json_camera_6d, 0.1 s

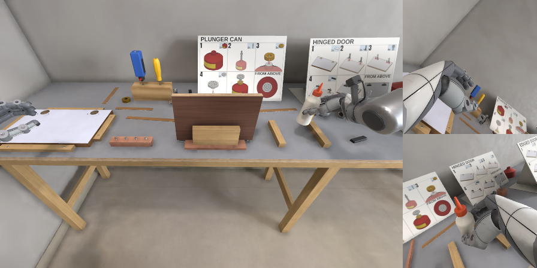R 371 -86 596, -50 9 86, 76 -42 49, 37, tips 14 25 134, 25 77 135, 6 78 135, -11 72 131. L -442 -48 449, 79 -38 48, 55 78 -30, 38, tips 14 -24 134, 25 -78 135, 6 -78 135, -11 -78 131. Base. Camera 453, 0 -76 -65
{"right": {"position": [0.371, -0.086, 0.596], "rotation": [-0.409, -0.902, -0.139, 0.764, -0.422, 0.489], "gripper": 0.037, "thumb": [0.014, 0.025, 0.134], "index": [0.025, 0.077, 0.135], "middle": [0.006, 0.078, 0.135], "ring": [-0.011, 0.072, 0.131]}, "left": {"position": [-0.442, -0.048, 0.449], "rotation": [0.261, -0.500, -0.826, 0.552, 0.779, -0.297], "gripper": 0.038, "thumb": [0.014, -0.024, 0.134], "index": [0.025, -0.078, 0.135], "middle": [0.006, -0.078, 0.135], "ring": [-0.011, -0.078, 0.131]}, "base": [0.000, 0.000, 0.000]}

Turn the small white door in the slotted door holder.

{"right": {"position": [0.370, -0.091, 0.592], "rotation": [-0.378, -0.913, -0.152, 0.763, -0.401, 0.507], "gripper": 0.022, "thumb": [0.017, 0.053, 0.125], "index": [0.023, 0.059, 0.131], "middle": [0.006, 0.068, 0.133], "ring": [-0.011, 0.072, 0.131]}, "left": {"position": [-0.442, -0.047, 0.449], "rotation": [0.261, -0.499, -0.826, 0.552, 0.779, -0.296], "gripper": 0.038, "thumb": [0.014, -0.024, 0.134], "index": [0.025, -0.077, 0.136], "middle": [0.006, -0.078, 0.136], "ring": [-0.011, -0.078, 0.131]}, "base": [0.000, 0.000, 0.000]}
